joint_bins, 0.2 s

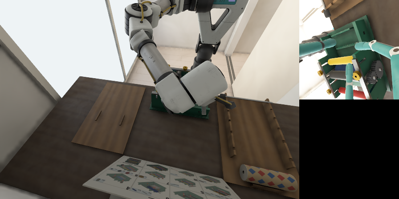R joints 97 24 -102 61 -52 102 -88, 521 -47 189, -55 21 -81, 43 -76 -49, 48, tips 0 -35 199, 17 10 199, -31 18 200. Torso joints 316. Base. Camera 924 -168 644, -61 -17 -77, -23 97 -4

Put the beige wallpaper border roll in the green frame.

128 130 128 129 128 128 127 69 128 128 128 128 128 128 128 128 128 128 126 172 129
